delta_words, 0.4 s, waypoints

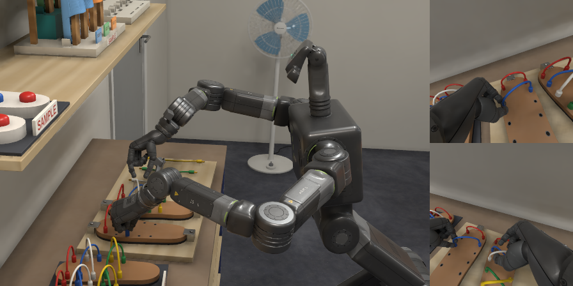R -199 760 1655, -5 88 -47, -99 0 10, 10, tips 15 29 125, 15 64 126, 7 44 74, -10 40 66, -22 39 60. L -217 846 1488, -3 94 35, 100 2 4, 0, tips 16 -38 125, 16 -54 126, 6 -44 71, -10 -41 62, -21 -40 56. Base. Camera 911, 1 37 93, 100 -3 0

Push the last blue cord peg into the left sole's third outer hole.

R left 1 tipaway 0 open 1t500500500i500500500m500500500r500500500l500500500 L right 1 down 1 tipright 1t500489497i502510497m500500500r500500500l500501500 B500500500
